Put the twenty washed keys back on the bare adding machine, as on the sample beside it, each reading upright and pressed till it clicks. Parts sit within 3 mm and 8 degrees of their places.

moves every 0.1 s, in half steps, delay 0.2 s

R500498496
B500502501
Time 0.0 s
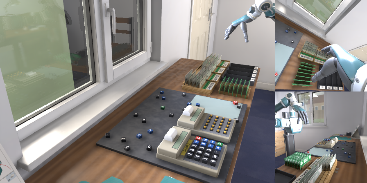C525 R637581593500600500425500566096t515488623i521606624m504606625r487607622l472604602e724578588

B500509503
B501519505
B501529508
B501538511
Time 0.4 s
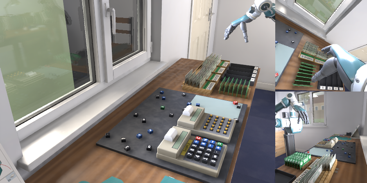C525 R635581592500600500425500566096t515488623i521606624m504606625r487607622l472604602e723578587

B501546513
B502553515
B502559517
B502564519
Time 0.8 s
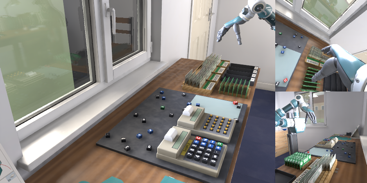C525 R619581577500600500423500563096t515488623i521606624m504606625r487607622l472604602e709578577

B501568520
B501571520
B501573521
B502574521
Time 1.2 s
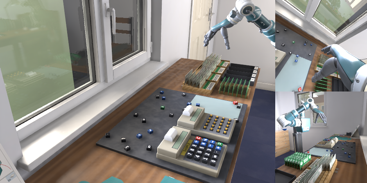C525 R595581553500600500419500559096t515488623i521606624m504606625r487607622l472604602e686578558

B502573521
B502571520
B502568520
B502564518
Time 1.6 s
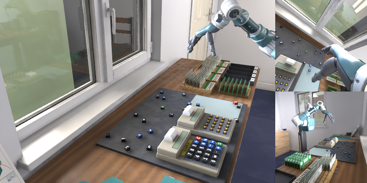C525 R569581524500600500416500554096t515488623i521606624m504606625r487607622l472604602e660578535

B501558517
B501551515
B501544513
B501536510
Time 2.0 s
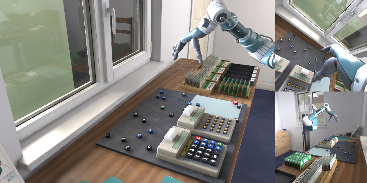C525 R549581498500600500413500550096t515488623i521606624m504606625r487607622l472604602e638578513

B501527508
B501517505
B501508502
R502500500
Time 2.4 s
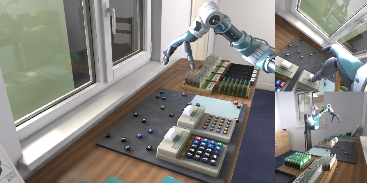C525 R538581484500600500412500547096t515488623i521606624m504606625r487607622l472604602e626578500

hold
hold
hold
hold
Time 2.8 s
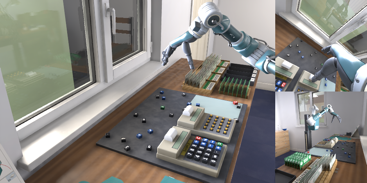C525 R538582484500600500412500547096t515488623i521606624m504606625r487607622l472604602e625578498

hold
hold
hold
hold
R500500494498500500500
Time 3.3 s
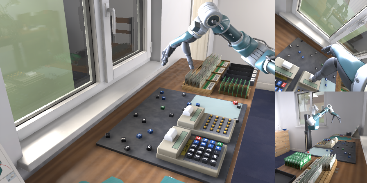C525 R538581483500600500412500547096t515488623i521606624m504606625r487607622l472604602e624578498

R497504488494502502500
R492506481488502503500
R490510473482504503500e502500500
R487512465474504504500e508500501
R487514459468506504500e508504501
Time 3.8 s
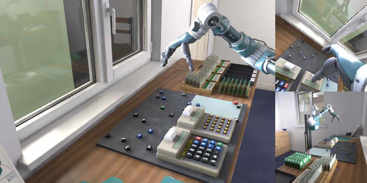C525 R537582481499600496412501548096t515488623i521606624m504606625r487607622l472604602e624579498

R484516451462510505500e508504501
R482516443456512503500e508502501
R483512437448516502500e508504501
R483510433440518501500e508510501
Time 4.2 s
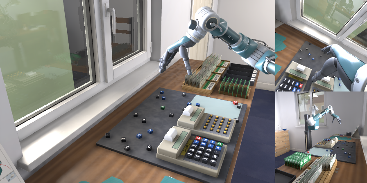C525 R534586473495597475414509551096t515488623i521606624m504606625r487607622l472604602e624579498

R482508429434522497500e508510501
R482502429429526491500e508508501
R482494429423530486500e508506501
R483488433416534480500e508508499
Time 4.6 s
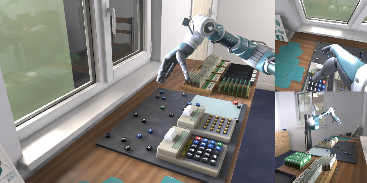C525 R530587458490578439421531553096t515488623i521606624m504606625r487607622l472604602e625579498

R481482441410538475500
R478478452405542467500
R473474464401546460500
R468472476396546454500
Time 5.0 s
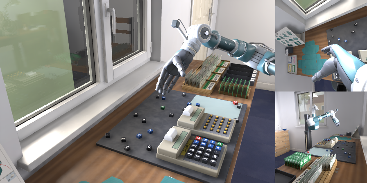C525 R525584444479534409440569540096t515488623i521606624m504606625r487607622l472604602e626581498

R465474491394548448500e516486503
R460478507391548440500e516476503
R456482522387548437500e512486503
R448494530382546433500e498508500
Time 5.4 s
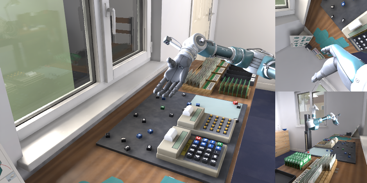C525 R518576439450478416474596491096t515488623i521606624m504606625r487607622l472604602e627584498

R445502538380546431500e496508500
R445514540378544431500e490510499
R449528544378544431500
R452544548376544429500
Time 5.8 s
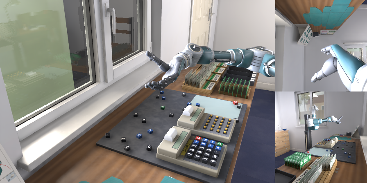C525 R506574447413462468500564423096t515488623i521606624m504606625r487607622l472604602e627583498

R454556552376546431500
R456564556381552435500
R462568555391556440500
R470566554406558447500
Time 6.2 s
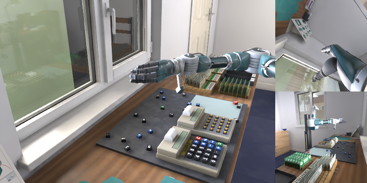C525 R494584460401506516483484403096t515488623i521606624m504606625r487607622l472604602e624584498

R480560552418560452500
R490556549428562457500
R499554542435562461500
R511554537441562464500
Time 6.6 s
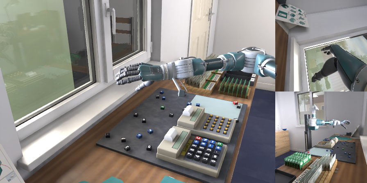C525 R489600472425559529435444448096t515488623i521606624m504606625r487607622l472604602e618582497

R521550533449560468500
R528546528455558469500
R532540522462556471500
R535536517468554474500
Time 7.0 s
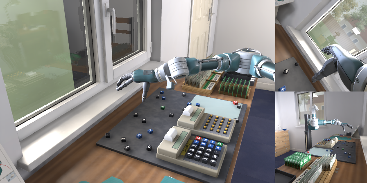C525 R491613481457587522411454506096t515488623i521606624m504606625r487607622l472604602e613584496

R537530513472552476500
R537524511478548478500
R535518507482542481500
R532514503487536483500
